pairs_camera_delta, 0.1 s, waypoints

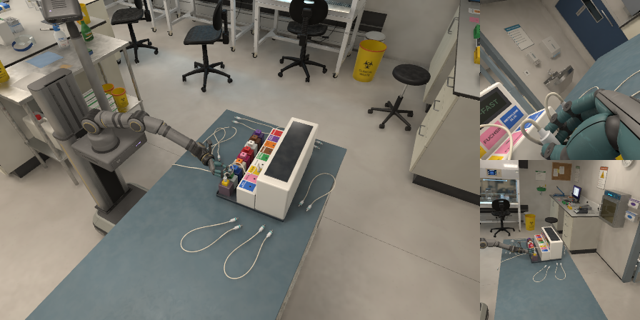R -51 52 1341, 97 21 -12, -23 69 -68, 7, tips 14 30 103, 23 50 105, 7 50 105. Base. Camera 1977, -1 -69 -72

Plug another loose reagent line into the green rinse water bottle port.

position x=-2 y=+14 z=+15 rotation rx=-0.3 ry=-0.5 rz=+0.4 grip=-7 thumb thumb_x=+5 thumb_y=+37 thumb_z=-23 index index_x=-6 index_y=-19 index_z=-8 middle middle_x=-3 middle_y=-20 middle_z=-11 | base forward=+0 left=+0 turn_left=+0.0
